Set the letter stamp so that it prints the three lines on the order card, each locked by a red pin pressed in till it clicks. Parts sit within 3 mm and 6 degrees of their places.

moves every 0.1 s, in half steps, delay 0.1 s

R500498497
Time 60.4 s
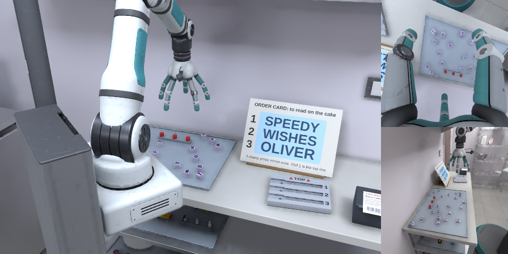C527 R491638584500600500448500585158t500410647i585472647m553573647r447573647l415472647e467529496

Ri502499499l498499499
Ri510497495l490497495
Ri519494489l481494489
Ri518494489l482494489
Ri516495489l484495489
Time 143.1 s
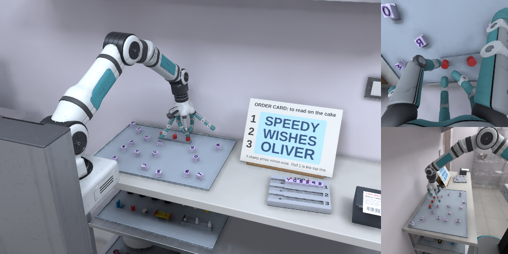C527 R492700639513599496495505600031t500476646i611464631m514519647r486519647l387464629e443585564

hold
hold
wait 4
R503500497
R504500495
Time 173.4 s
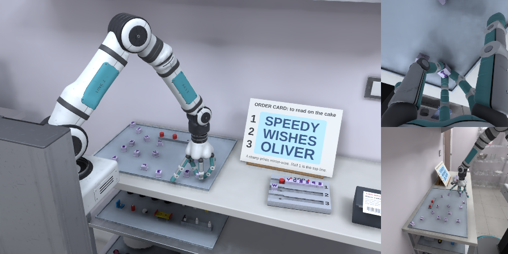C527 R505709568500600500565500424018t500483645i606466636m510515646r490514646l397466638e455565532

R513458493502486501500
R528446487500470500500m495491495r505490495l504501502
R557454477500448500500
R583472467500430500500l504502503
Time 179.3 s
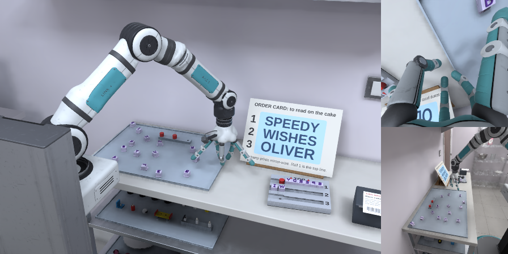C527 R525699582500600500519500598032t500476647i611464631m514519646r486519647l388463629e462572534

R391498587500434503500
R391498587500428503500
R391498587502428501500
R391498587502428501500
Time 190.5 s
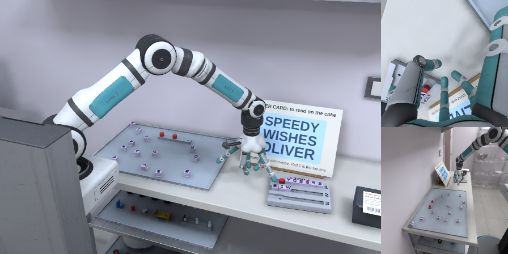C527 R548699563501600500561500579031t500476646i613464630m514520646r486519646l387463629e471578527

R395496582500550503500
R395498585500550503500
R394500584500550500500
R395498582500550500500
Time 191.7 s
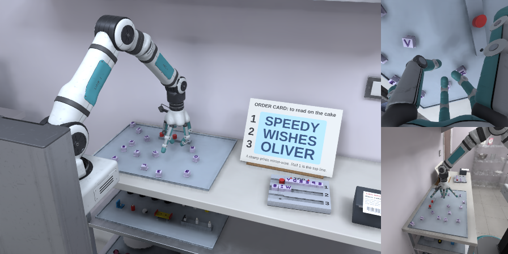C527 R477699620501600499597499474031t500476646i613464630m514520646r486519646l387463629e437571554

R403500576502550501500
R412498570502550501500
R424498559502550501500
R437498549502550501500
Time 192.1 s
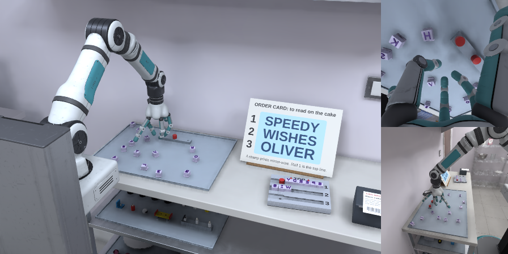C527 R459699635500600499583499444031t500476646i613464630m514520646r486519646l387463629e431574560

R453500536502548501500
R467504525503546500500
R480510515500536500500
R489514507500524500500
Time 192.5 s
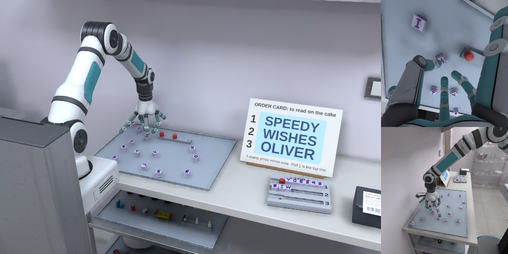C527 R448700644500600500558500418031t500476646i613464630m514520646r486519646l387463629e426577564

R497512500502512501500
R501508498
hold
hold
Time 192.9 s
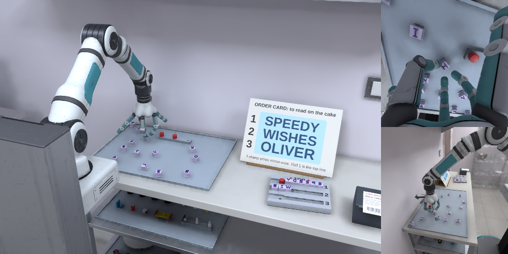C527 R447702645500600500548500412031t500476646i613464630m514520646r486519646l387463629e425579566

hold
R500498497
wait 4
R503498497
R505498497
hold
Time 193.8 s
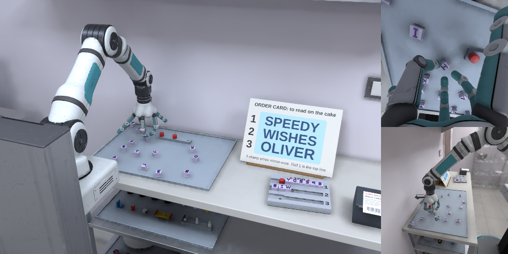C527 R447703645500600500548500413031t500476646i613464630m514520646r486519646l387463629e425579566

hold
R501498496
hold
hold
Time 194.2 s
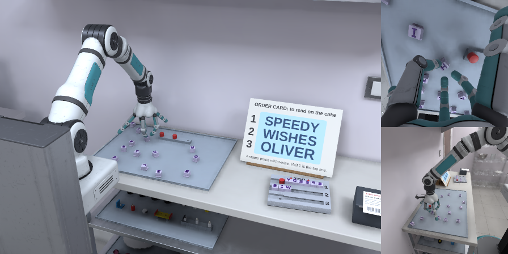C527 R447703645500600500548500413031t500476646i613464630m514520646r486519646l387463629e426579566

R500504500
R497510500500498500500
R497520500
R498526499500498500500t500501500m500499500r501499500
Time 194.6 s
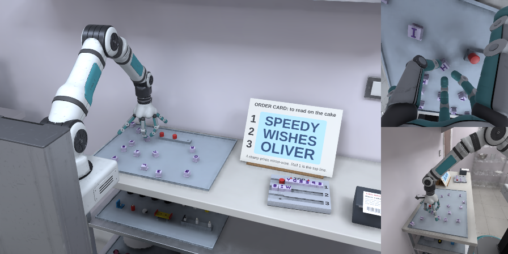C527 R447704645500600500549500413031t500476646i613464630m514520646r486519646l387463629e426580567

R500524497
R500516497t500505498i498500502m497496498r503497498l503501503
Rt500502500i500500499m499498500r501499500l501500500
Rt500503501m498497501r502497501l500500499
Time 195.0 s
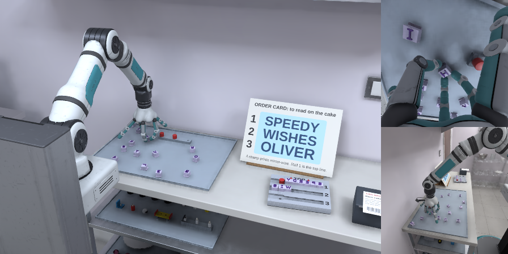C527 R446709646500600500550500413028t500478646i612464630m513518646r487518646l387463629e426582568

R503498497t500502501l499499499
Rt500504500m497496500r502497500
Rm498498500
Rt500505497i503499497m497496497r503496497l502501502
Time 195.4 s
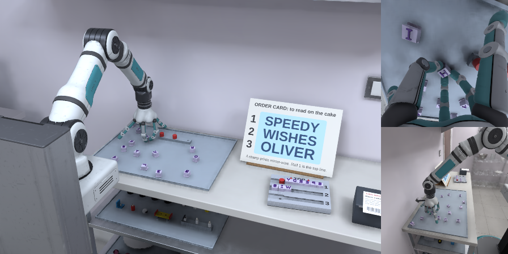C527 R446709645500600500550500413022t500481647i609465633m511516647r489516647l387463629e426583569

Rt500510494i500499500m495492494r506492495l504502504
R500496497t500513493i497501503m493489493r507490494l506503506
R500488497t500512493i495502504m494490494l506502505
R504474495501498498500i494502505l507502505
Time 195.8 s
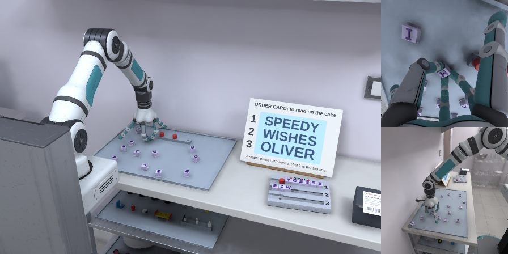C527 R446709645500600500550500413019t500483646i607465634m510514646r490515646l391465632e426583568

R518454484500490500500i495502504l506502505
R535442469500480500500i495501503l506502504
R562454445500466500500i497501502l506502504
R586474425500454500500r505490495l503501502
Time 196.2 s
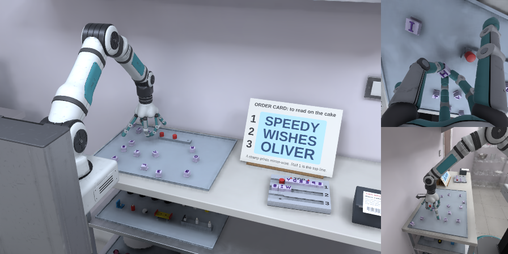C527 R450701642500600500556500417018t500483645i601467639m510514646r490515646l397467638e427577564

R600490414500450500500i497501502
R604496409500448500500
R605498408500446500500
R607498406498446499500
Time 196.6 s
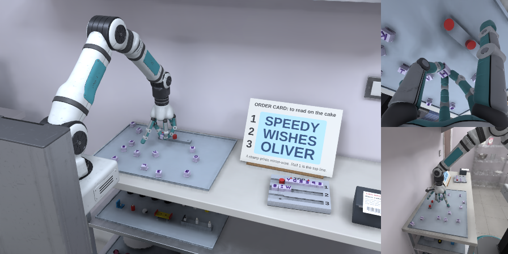C527 R473698623500600501585500447018t500483645i597468642m510514646r490514646l404469642e438569552

R607498406498446499500
R605498408498446499500
R604500407498446499500
R605498408500448500500i499500500m496490495r504489494
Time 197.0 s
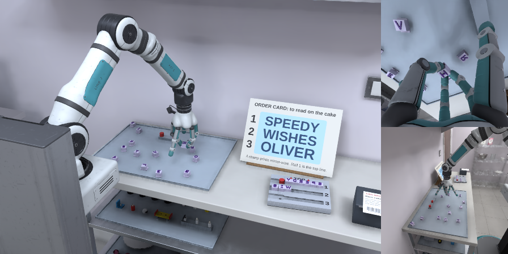C527 R496698603500600500599500484018t500483645i597469642m510514646r490514646l403469642e448568543

R605498408500448500500
R604498409498446499500i498501501
R603500408498446499500i497501502
R604498409498446499500
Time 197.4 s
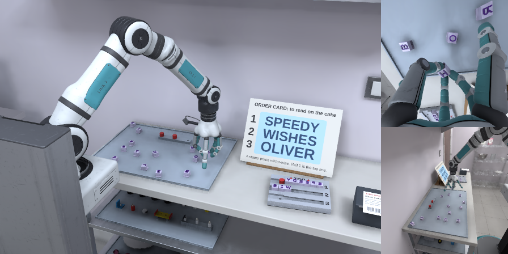C527 R516698586499600501598500519018t500483645i595469642m510514646r490514646l403469642e456569537

R603498408498446499500
R603498411500446497500
R599498413500448500500
R591498419500448500500
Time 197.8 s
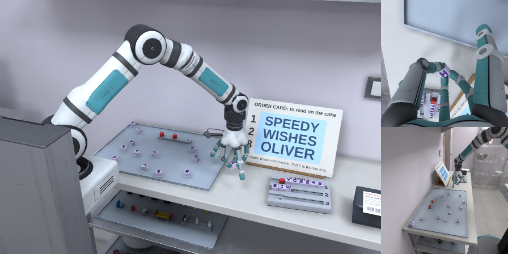C527 R542698564500600500580500560018t500483645i593470644m510514646r490514646l403469642e470576526

R581498429500446497500i501500499m497490495
R566498440500446497500
R549504455498448499500
R535510466498450499500i498500501
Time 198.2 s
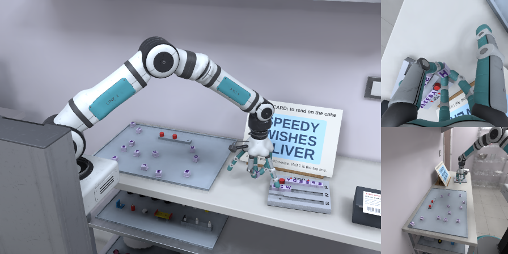C527 R557698551499600501555500584018t500483646i593470644m510514646r490514646l403469642e476581521

R522520479500460497500
R510526488501474498500
R501520496500486500500
R498510499
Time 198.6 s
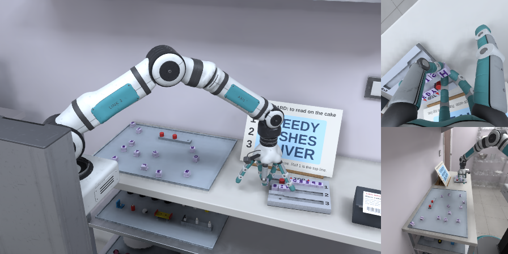C527 R563702546500600500528500596018t500483646i591470645m510514646r490514646l403469642e480586520

hold
hold
R498498499
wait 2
Rm497490495r503489494
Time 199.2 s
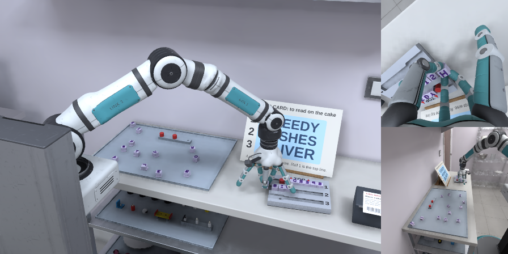C527 R563704546500600500526500597018t500483646i591470645m510514646r490514646l403469642e480588520

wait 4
R494498501
hold
hold
hold
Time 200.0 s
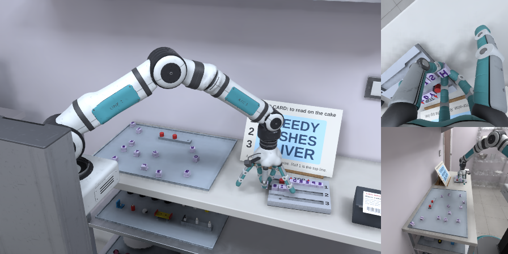C527 R563704546500600500526500597018t500483646i591470645m510514646r490514646l403469642e480587520

R508498499499498494500
R520498498498498493500
R524498496
R526498493m498490495r503489494
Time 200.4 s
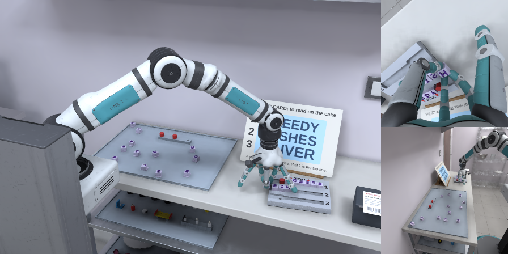C527 R566704546503600499525500597018t500483646i591470645m510514646r490514646l403468642e481589520

R528498491501500498500
R525498492t500510495m499493497r502492496l498499499
R511500493500500500500t500503499m499498499r501497499l499500500
R497504497500500503500t500499500m500501500r500501500
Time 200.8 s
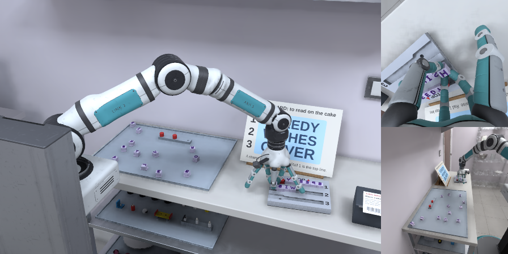C527 R571704545503600499525500597018t500483646i591470645m510513646r490514646l402468642e483593519

R493504499502500504500r499501500l501500501
R495500496t500500499m501501500r499501500
Rt500500499r499501500
Rt500497500i501500499m503503500r497503500l498500499
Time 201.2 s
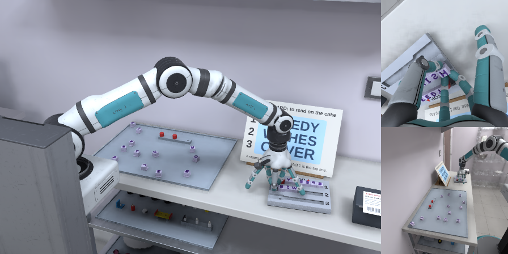C527 R571706544500600500525500597021t500481646i591470645m510515646r490515646l403469642e484594519

Rt500496500m503503500
Rt500497500i504499498l497499498
Rt500499500i512496493r499502500l493497495
Ri513496492m501501500l491497493
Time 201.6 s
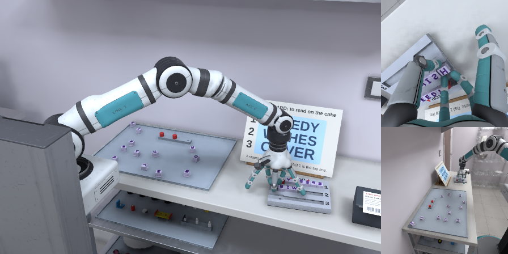C527 R571705544501600500525500597029t500477646i592470644m513518646r487518646l401468641e484594519

Rt500499501i512496491l494498495
R497488500i510497492r499501501l496499497
R492478501i508498493l496499497
R475468505500498500500
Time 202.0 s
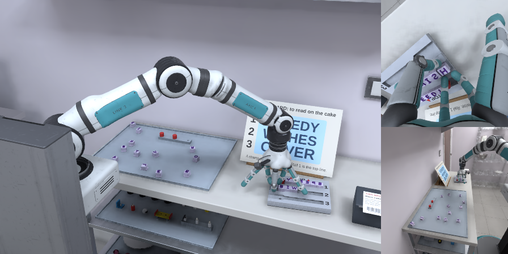C527 R571705544501600500525500597031t500476647i607465634m514519646r487519646l396466637e484594519

R449466513i503499497m500501501l496499496
R414476523500498500500l496499496
R387490532500498500500
R370496536499496502500l494498495
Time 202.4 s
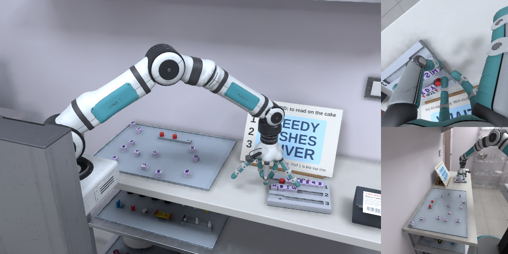C527 R560699547501600500524500597032t500476647i612464629m514520647r486520647l393466635e477583520

R365496537
R365498537502496501500
R365498537502496501500
R363498536500496503500l497499497
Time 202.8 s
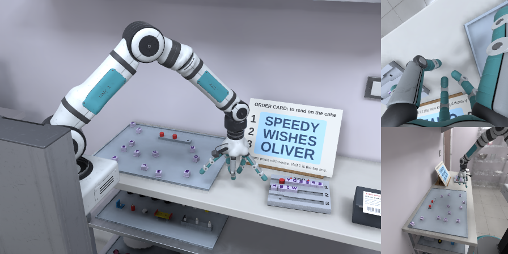C527 R532699555501600500521500598032t500476647i612464629m514520647r486520647l389464631e463568523

R365498537l498499498
R365498537500496500500
R366498538500496500500
R371498535500496503500
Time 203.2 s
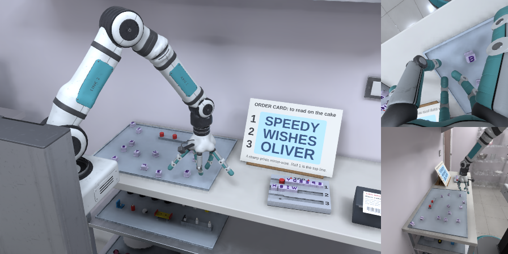C527 R503699564501600500519500598032t500476647i612464629m514520647r486520647l388464630e449558526

R381498532500496503500
R395498528
R411500524502496501500
R434502518
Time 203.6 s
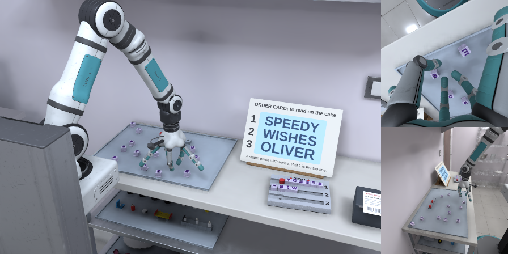C527 R477699571501600499516500599032t500476647i612464629m514520647r486520647l387463629e436553528

R452504512500496503500
R471510507
R485516503502498501500
R494514501
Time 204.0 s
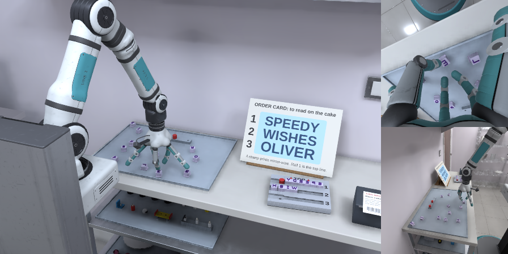C527 R466700574500600500514500599032t500476647i612464629m514520647r486520647l387463629e432552530

R498506499
R500502497
hold
hold
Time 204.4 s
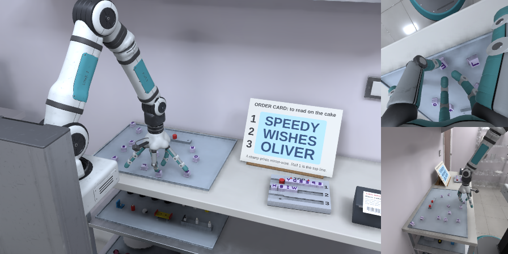C527 R465703575500600500513500599032t500476647i612464629m514520647r486520647l387463629e433553531

R500498500
hold
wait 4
R503500497
R504500495
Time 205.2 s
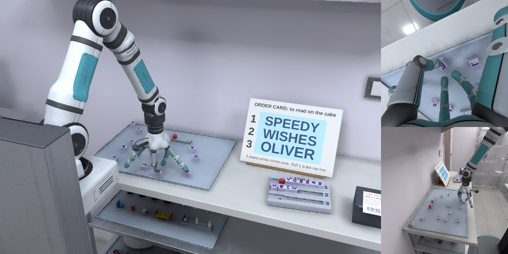C527 R465703575500600500513500599032t500476647i612464629m514520647r486520647l387463629e433553532

hold
R500498497
hold
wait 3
R499500494
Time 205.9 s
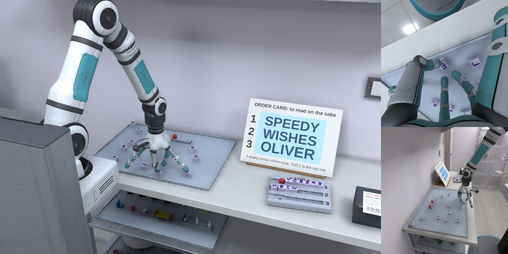C527 R465703575500600500513500599032t500476647i612464629m514520647r486520647l387463629e433553532

R501502493
R501508493500502500500
R501516496
R500524497
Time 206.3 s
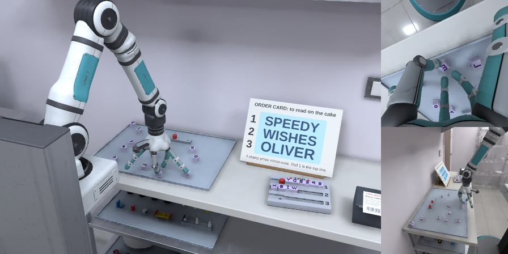C527 R465704574500600500514500599032t500476647i612464629m514520647r486520647l387463629e433554532

R500526497t500502500m499498500r501498500
R500518497t500504498i500500501m498497498r502497498l501500500
R500508497t500501500i501500500m499498500r501498500l500500499
R500504497t500503501m498496500r502497500l500500499
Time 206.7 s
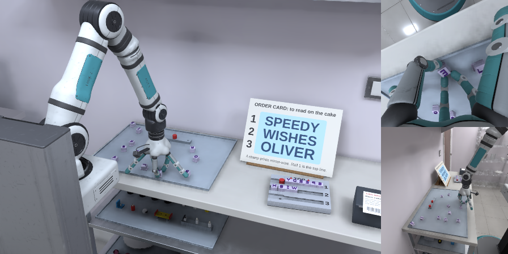C527 R465709574500600500514500599027t500479646i613463629m513518646r487518646l389464631e436556535

Rr502497500
Rt500503501m497496500r503496500
Rt500499500m497496500r503496500
Rt500503498m498497498r502498498
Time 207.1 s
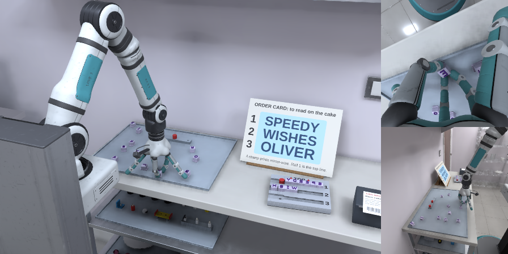C527 R465709574500600500514500599022t500482647i612464630m511515647r489516647l391465633e436557535

Rt500509495i498500502m496494495r504494495l499500499
Rt500514492i495501504m494491493r506492493l502501501
Rt500514493i492502506r505491495l504501503
R501488498i494502505l504501503
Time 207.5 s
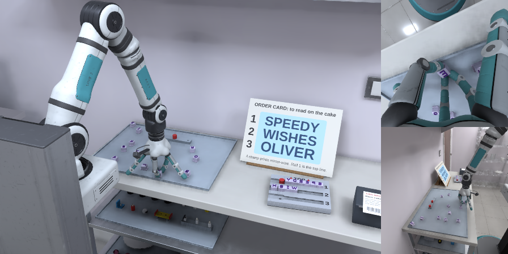C527 R465709574500600500514500599019t500483646i608465633m510514646r490515645l395466636e436557535

R504476498500502500500i494502505m495490495l502501502
R515456494500516500500i494502504r505490494l501500501
R533444488500532500500t500512493i494502504
R562454481500554500500
